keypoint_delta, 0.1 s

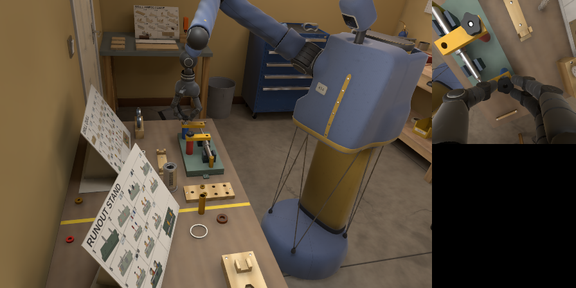R -79 692 1315, 0 100 0, -95 0 31, 24, tips 0 -24 176, 15 23 177, -15 23 177. Base. Camera 845, 4 53 84, 100 -8 0

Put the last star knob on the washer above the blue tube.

R500505500485499504513499495t500506498i500495499m500496499 B500500500
